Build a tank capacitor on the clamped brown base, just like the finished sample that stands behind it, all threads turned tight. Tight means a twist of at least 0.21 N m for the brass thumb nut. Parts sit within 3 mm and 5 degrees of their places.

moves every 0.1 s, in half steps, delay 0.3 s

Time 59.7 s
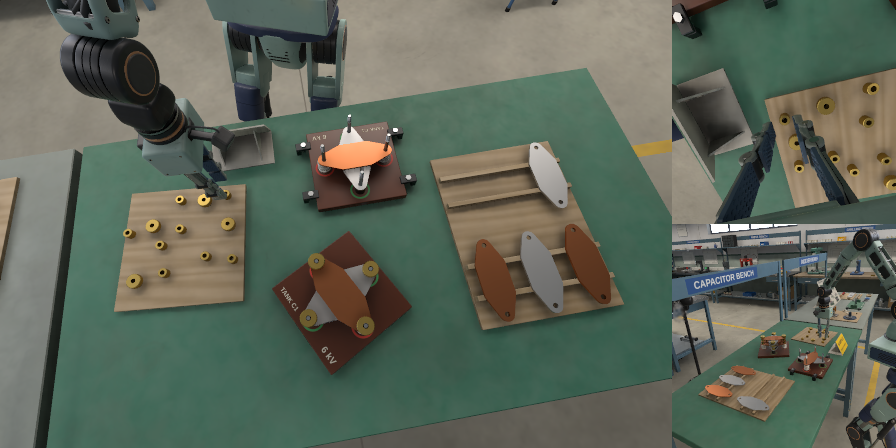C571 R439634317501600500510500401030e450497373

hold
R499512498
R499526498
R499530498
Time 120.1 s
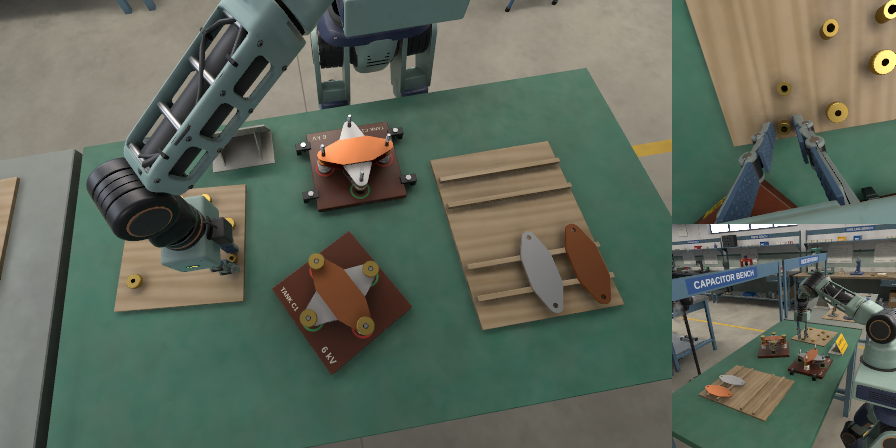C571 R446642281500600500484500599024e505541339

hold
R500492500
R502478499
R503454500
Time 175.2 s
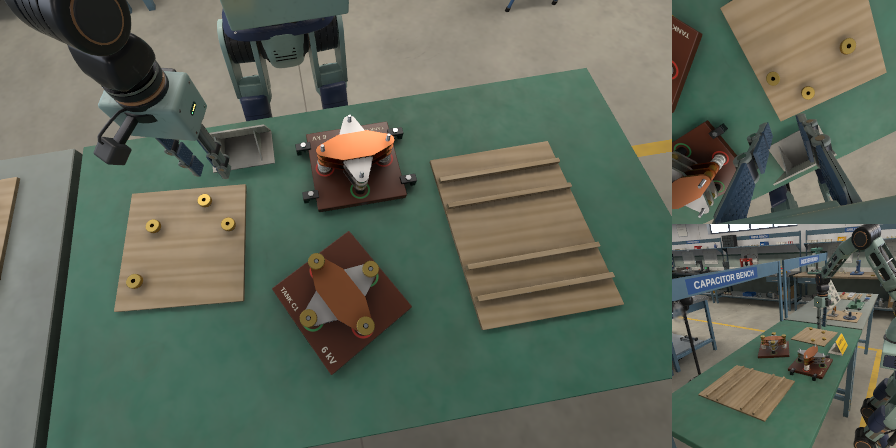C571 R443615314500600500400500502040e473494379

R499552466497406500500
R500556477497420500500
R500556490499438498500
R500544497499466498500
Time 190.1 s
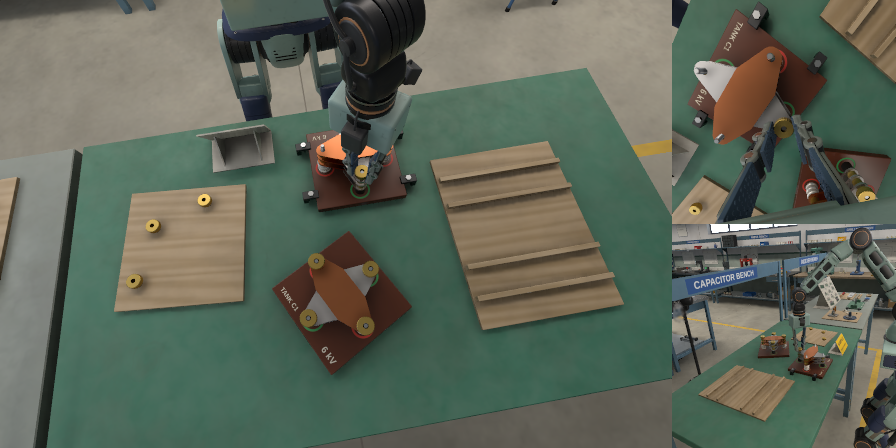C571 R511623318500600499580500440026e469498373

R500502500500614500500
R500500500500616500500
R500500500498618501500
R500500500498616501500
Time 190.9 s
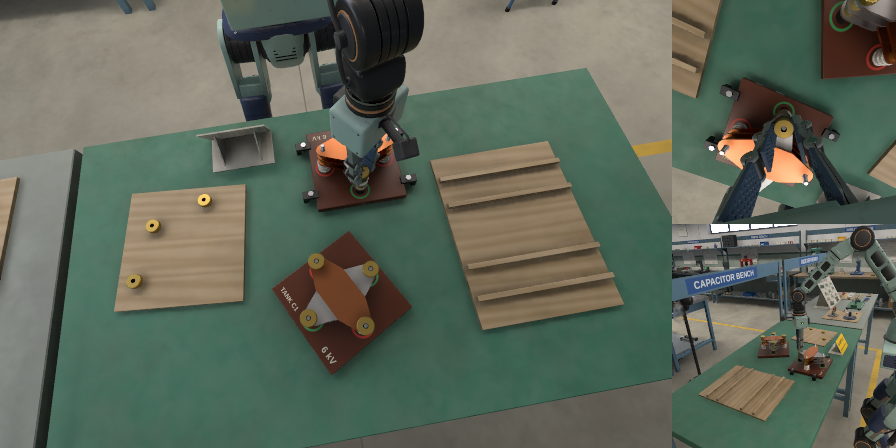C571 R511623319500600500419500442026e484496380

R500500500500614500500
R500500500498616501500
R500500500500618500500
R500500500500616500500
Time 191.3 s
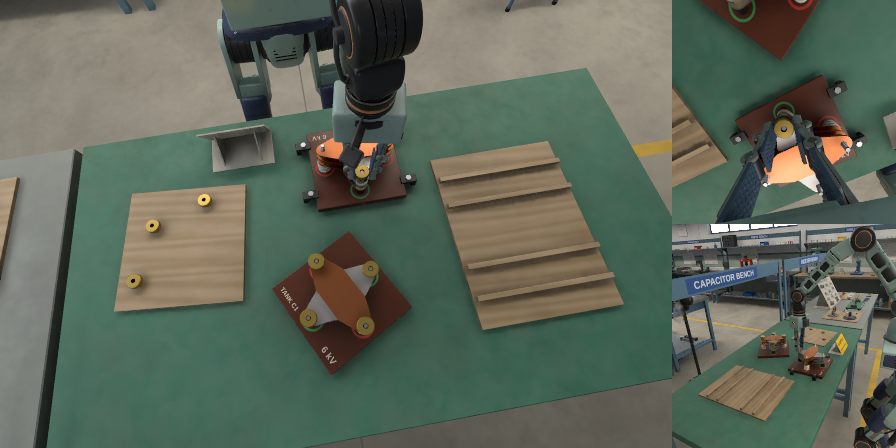C571 R511623319501600500401501516026e489496382

R499500498498616501500
R499500498498616501500
R499500498500618500500
R499500498500616500500
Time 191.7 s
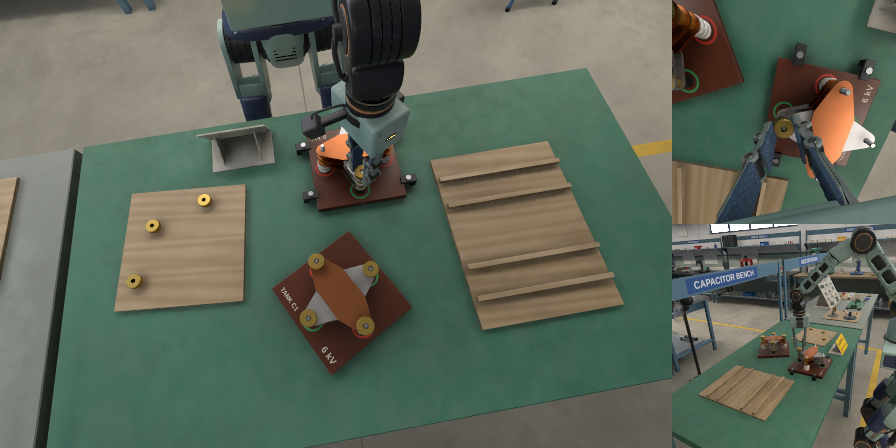C571 R511624319501600500459501591026e498498385

R499500498498616501500
R499500498498614501500
R499500498500616500500
R499500498500610500500
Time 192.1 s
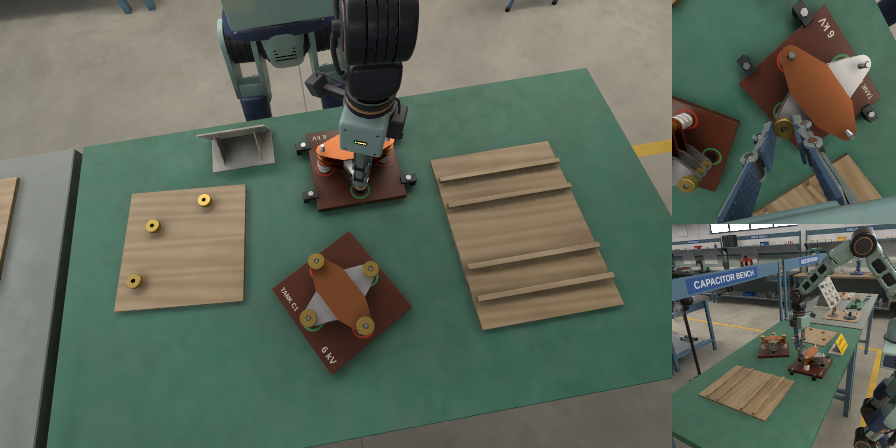C571 R511624319501600500546500589026e505500388

R499498498498566501500e529516511
hold
hold
R499498498500500500500
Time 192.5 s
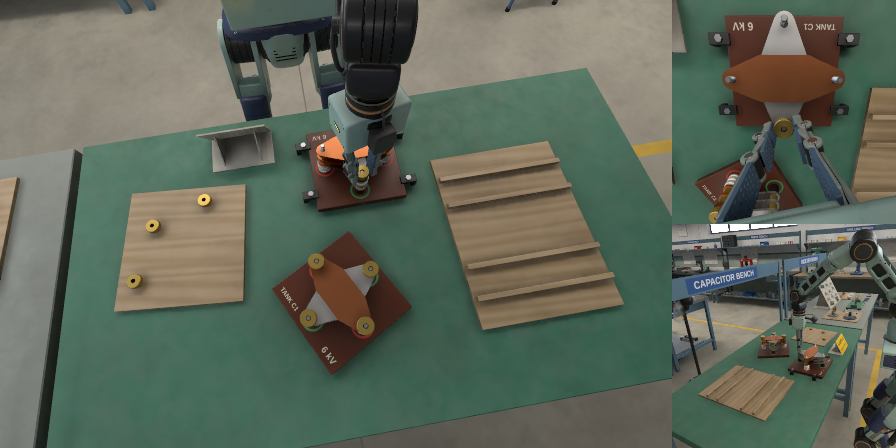C571 R511624319501600499594499533026e511503391

hold
hold
R499498498500500500511
hold
hold
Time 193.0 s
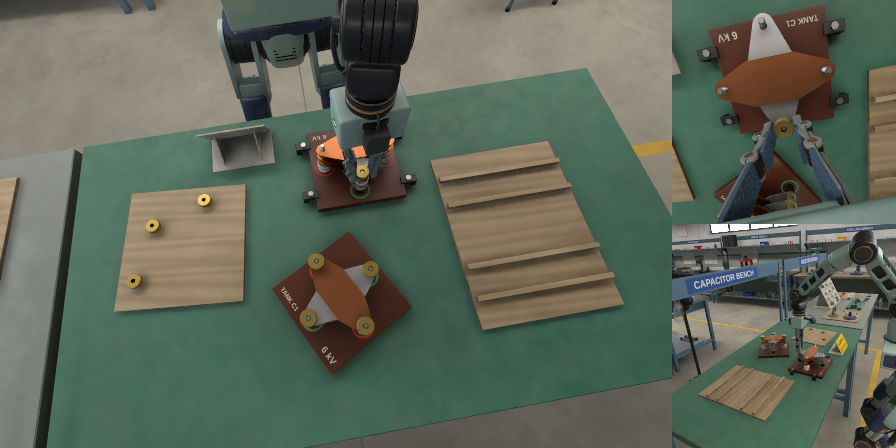C571 R511624319501600499597499524026e513504391

hold
R501502502500490500500
R501502502500450500500
R501500502501406502500
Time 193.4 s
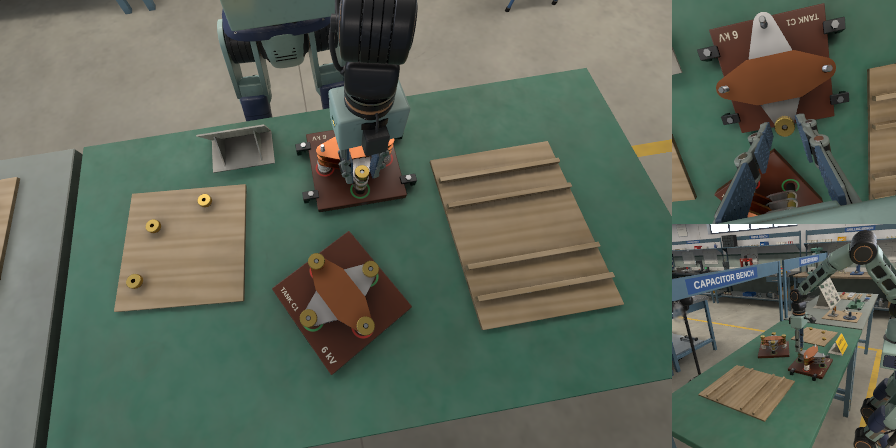C571 R511623318501600499597499524037e512504391

R500500500501388502500
R500500500500384500500
R501500502500384500500
R498500501500384500500
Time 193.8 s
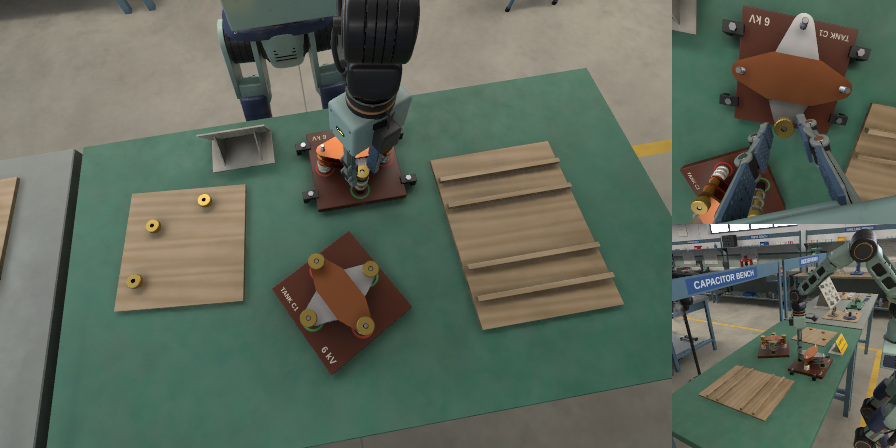C571 R511624318500600500567500574037e507501389

R500500500500382500500
R500500500500386500500
R500498500500384500500
R500500500502384499500
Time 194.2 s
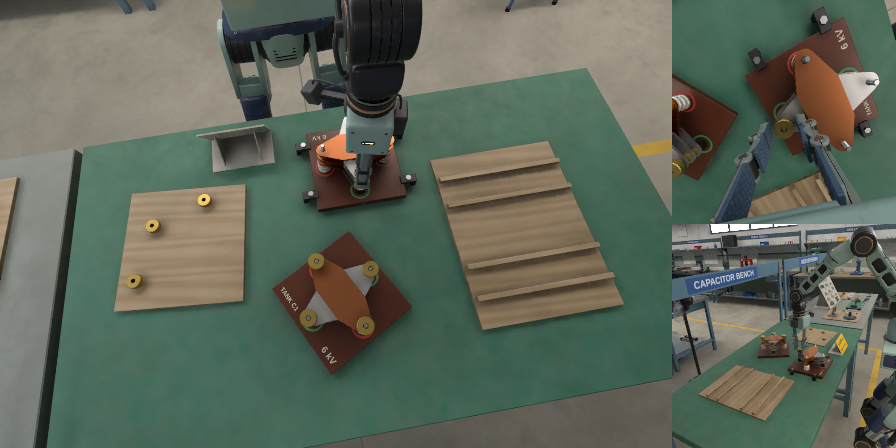C571 R511624319500600499485501599037e499498386

R500500500502384499500
R500500500500384500500
R500500500500384500500
R500500500500384500500
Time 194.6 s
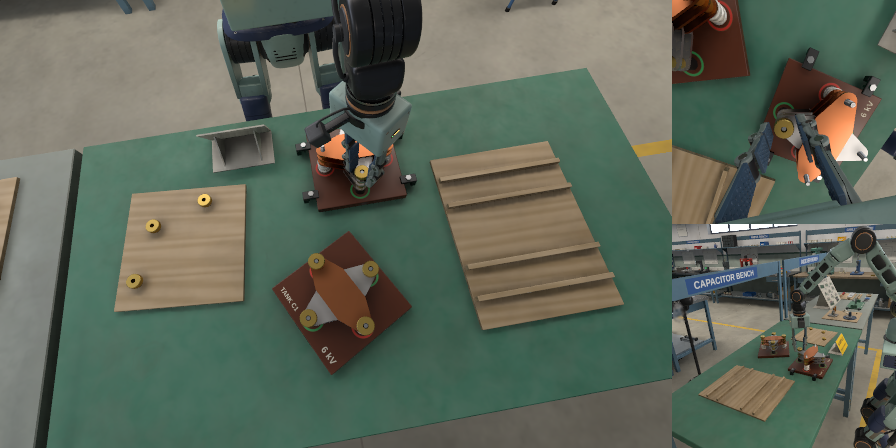C571 R511624318501600499414501551037e492497383

R500500500500384500500
R500500500501384502500
R500500500501384502500
R500500500500386500500
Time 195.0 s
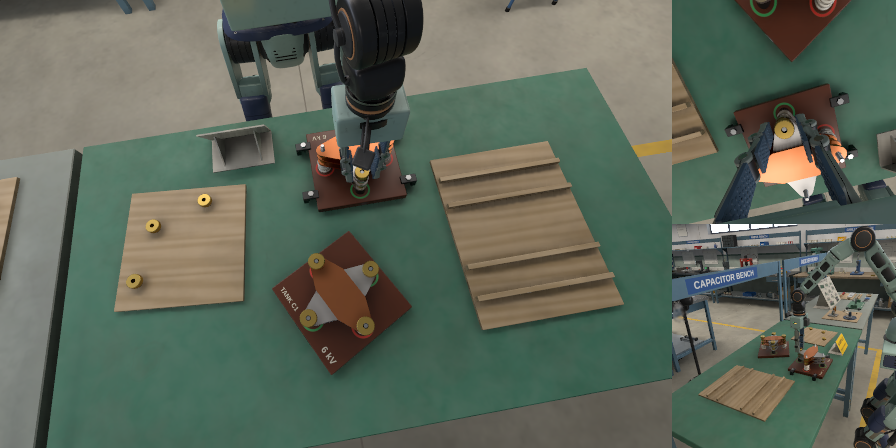C571 R511623318501600499403500476037e486496381

R498500501500384500500
R500500500500384500500
R500500500500382500500e475504487
R500500500500384500500
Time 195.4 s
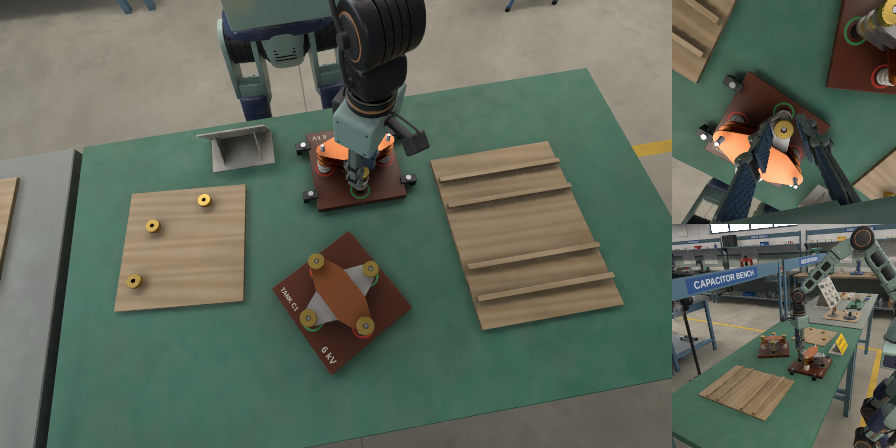C571 R511623318500600499467499406037e478496377

R501500502500384500500
R500500500500384500500
R500500500500384500500
R500500500500382500500
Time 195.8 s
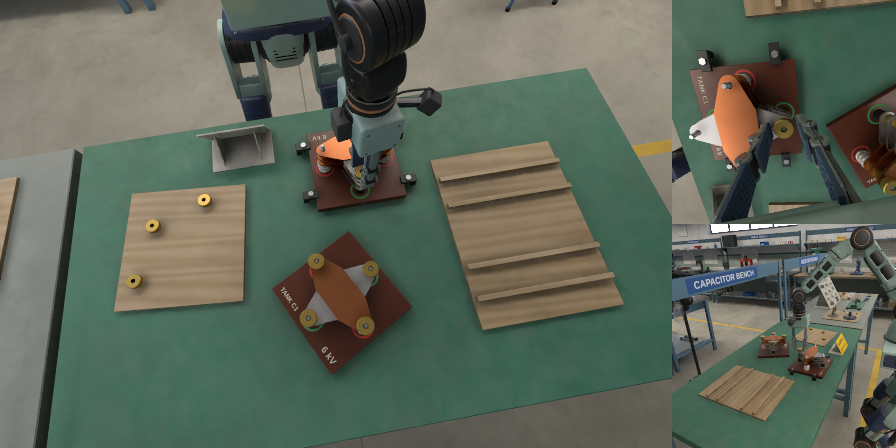C571 R511623318500600499553499415037e472497374

R500500500500384500500
R500500500500384500500
R500500500500384500500
R500500500500392500500
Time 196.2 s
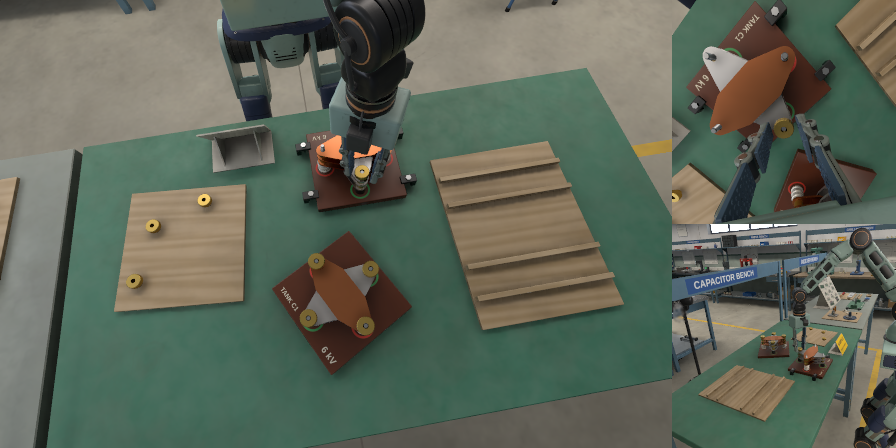C571 R511623318500600499597499477037e466499372

R499500498500432500500
hold
R500500500500498500500
hold
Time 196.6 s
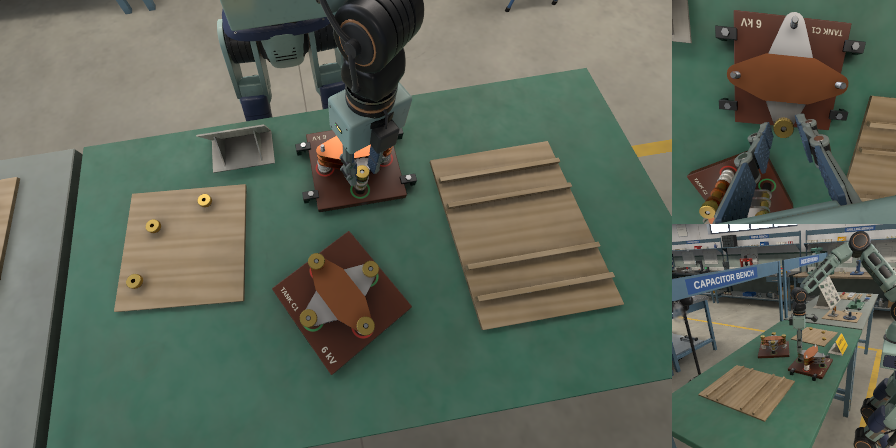C571 R511623318500600499582500557037e458503368

R500500500500500500463
hold
hold
R500500500
hold
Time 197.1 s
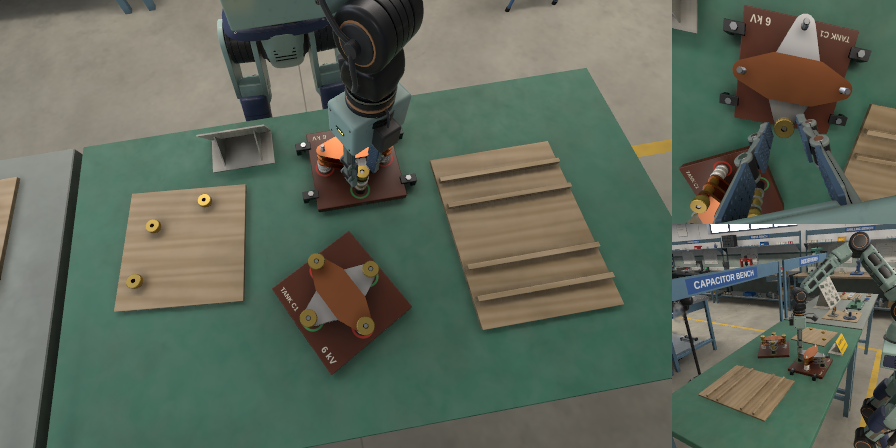C571 R511623318500600499581500558035e458503368

hold
R500500500500508500500
R500500500500550500500
R500500500500594500500
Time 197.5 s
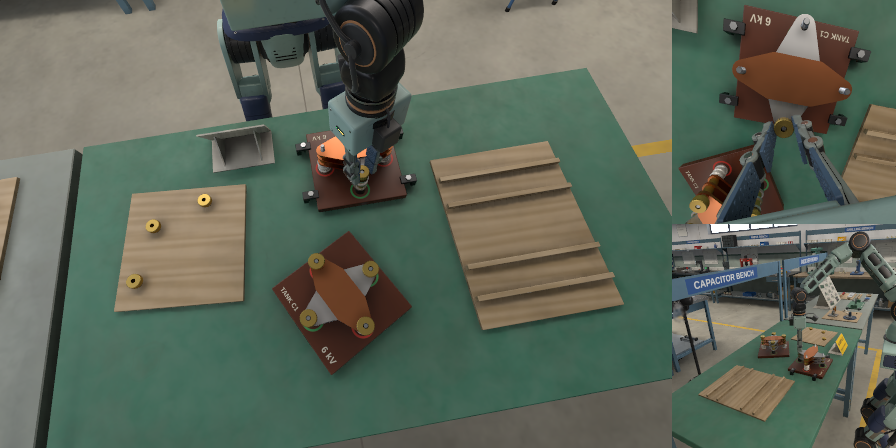C571 R511623318500600499581500558027e458503368

R500500500500614500500
R500502500500614500500
R500502500500616500500
R500502500500616500500
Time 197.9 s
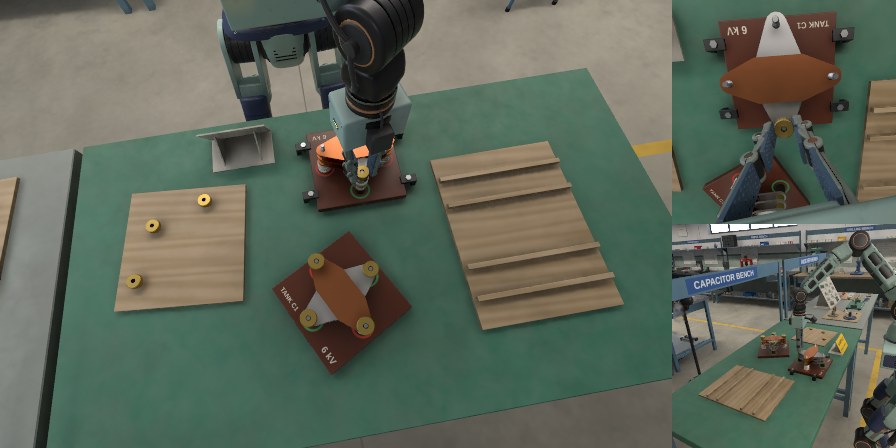C571 R511623318500600499597500524027e461501369

R500502500500616500500
R500502500500616500500
R500502500500616500500
R500502500500616500500
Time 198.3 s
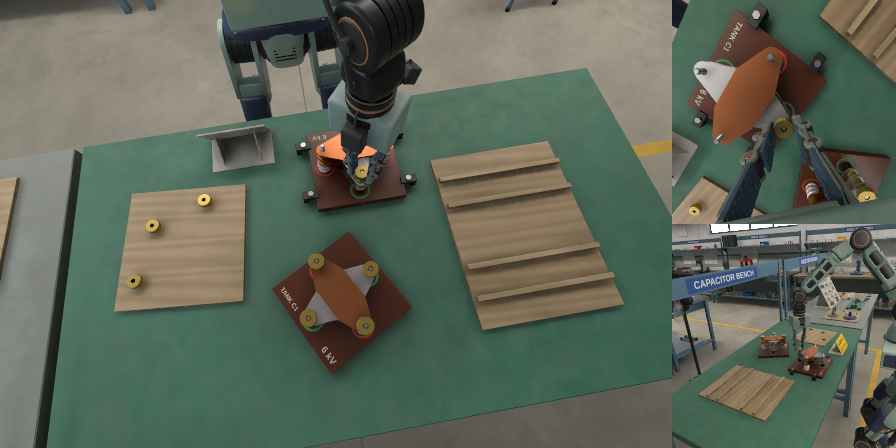C571 R511623318500600499580499441027e468498373

R500502500500616500500
R500502500500616500500
R500502500500616500500
R500502500500616500500
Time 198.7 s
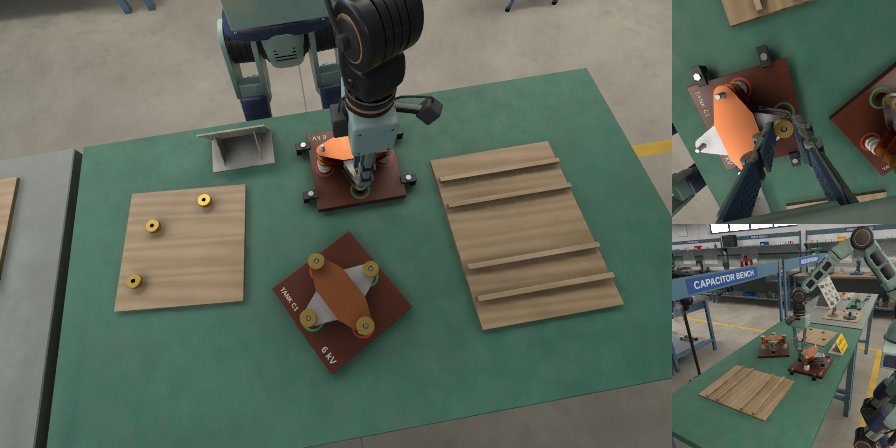C571 R511623318501600499494499400027e477496377

R500502500500618500500
R500502500500616500500
R500502500500614500500
R500502500500616500500
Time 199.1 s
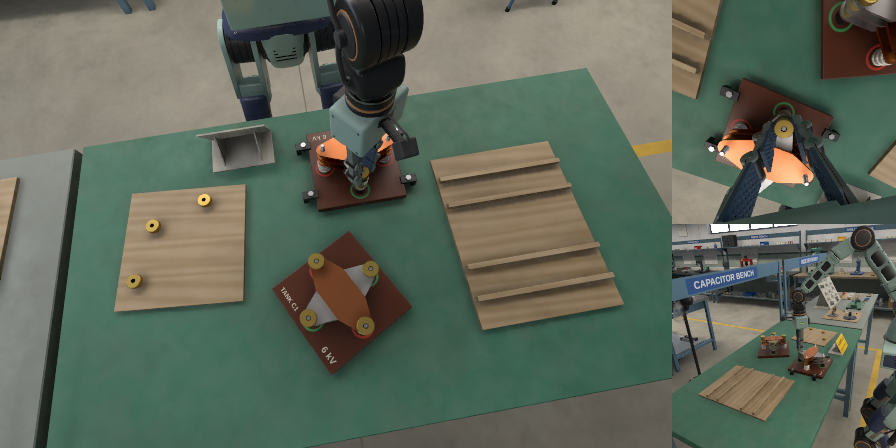C571 R511623319500600499418500442027e484496380

R500502500500618500500
R500502500500616500500
R500502500500614500500
R500502500500616500500
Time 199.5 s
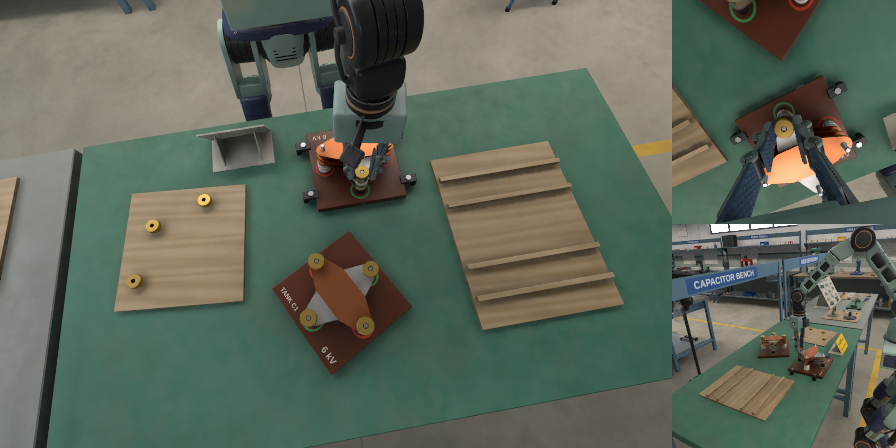C571 R511623319500600499401500516027e489496382

R500502500500616500500e539510515
R500502500500616500500
R500502500498616501500
R500502500498616501500
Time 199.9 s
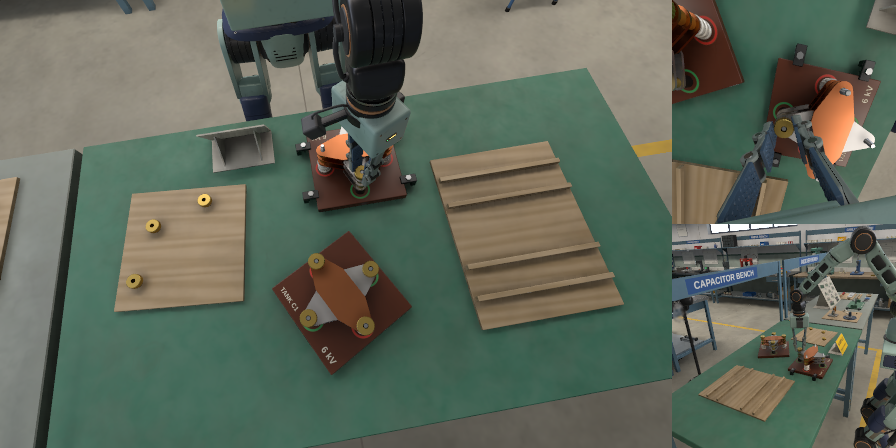C571 R511624319500600500450500586027e496497385

R500502500500616500500
R500502500500618500500
R500502500498616501500
R500502500498608501500
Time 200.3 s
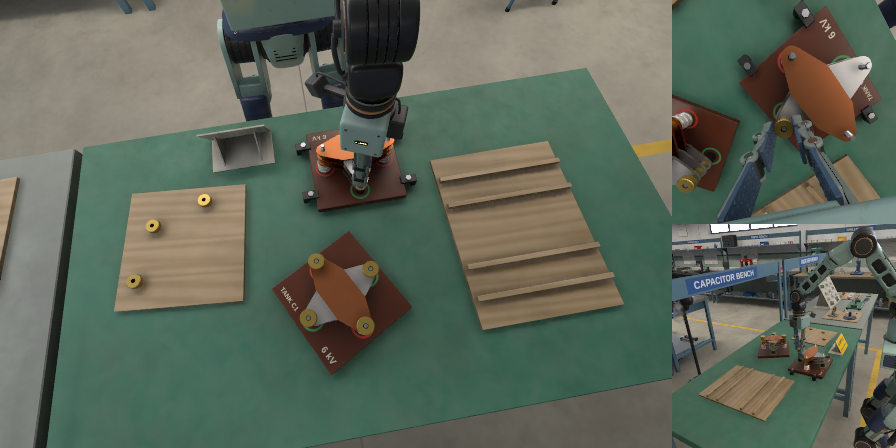C571 R511624319501600500535500594027e504500388

R499502498500568500500
R500500497500524500500
hold
hold
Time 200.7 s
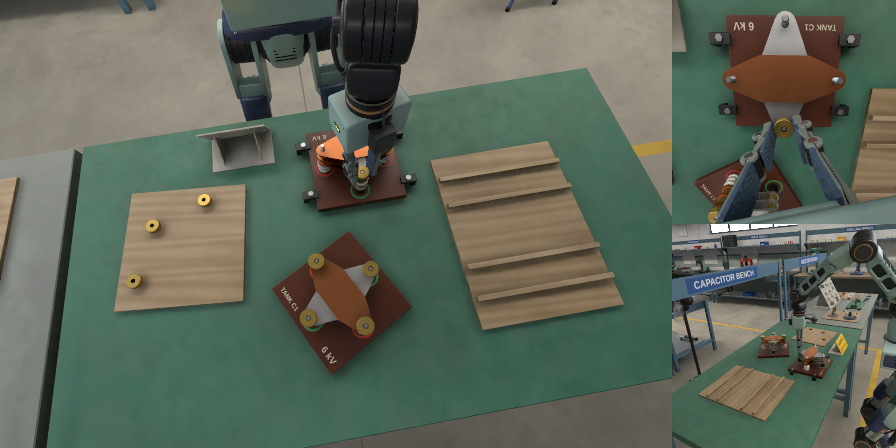C571 R511624319501600499594500534027e512503391

R500500500498498501511
hold
hold
hold
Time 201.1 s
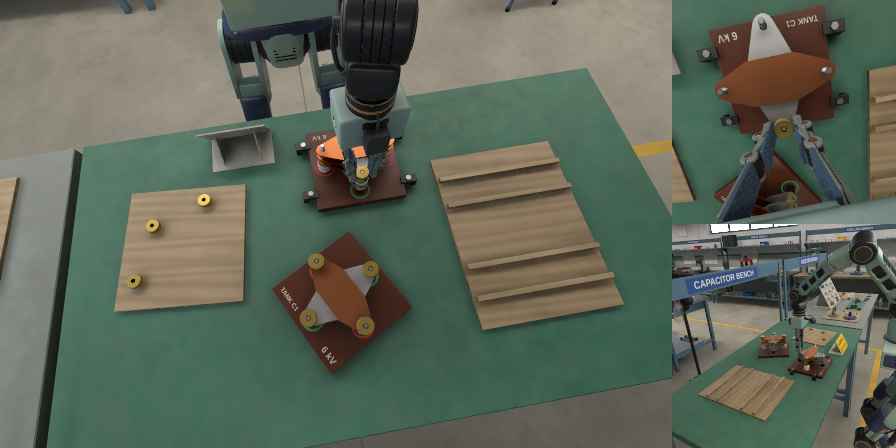C571 R511624319501600500597499524027e513504391

R500502500500492500500
R500502500500452500500
R500500500501406502500
R500498500501386502500
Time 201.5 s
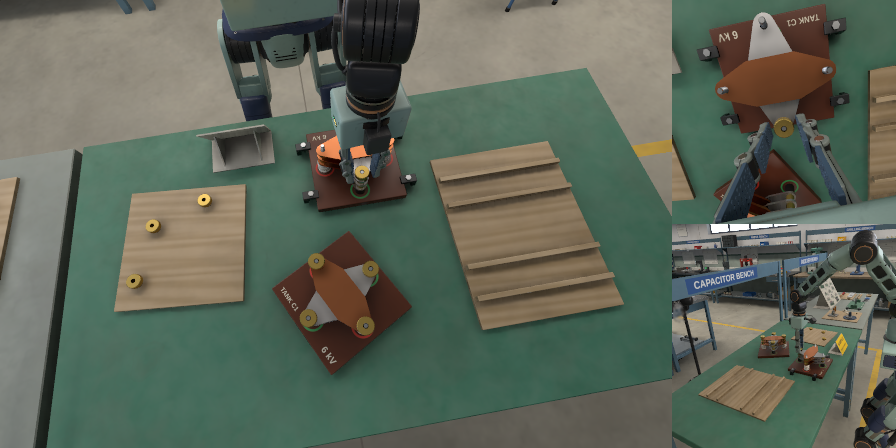C571 R511624319500600499597500525038e513504391

R500500500502384499500
R500500500502384499500
R499500498500384500500
R500500500500384500500
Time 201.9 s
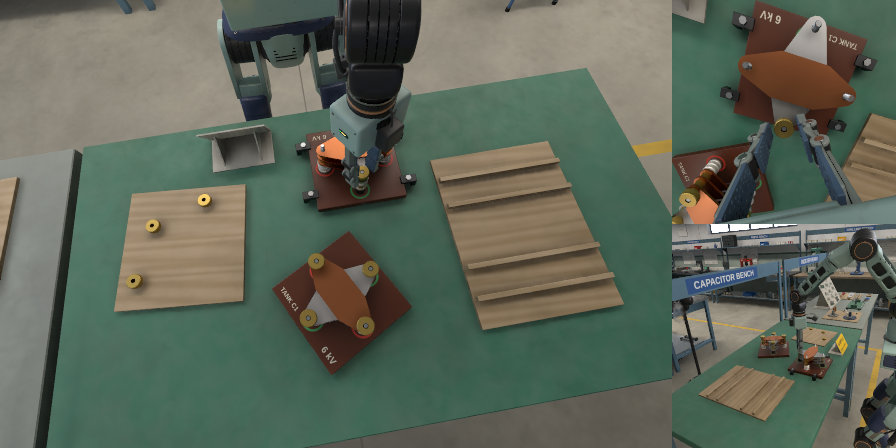C571 R511624319500600499567501574038e508501389

R500500500500384500500
R500498500500384500500
R500500500500386500500
R500500500500384500500
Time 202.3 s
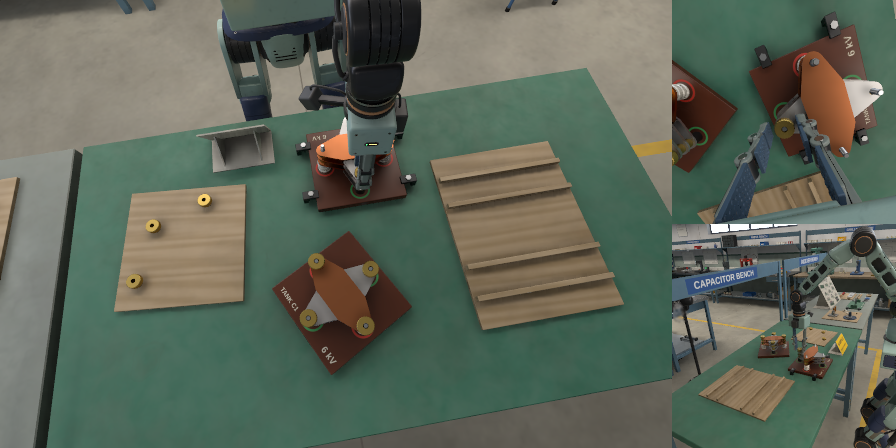C571 R511624319500600499474501596038e497498385

R500500500501384502500
R500500500501384502500
R500500500502382499500
R500500500502384499500
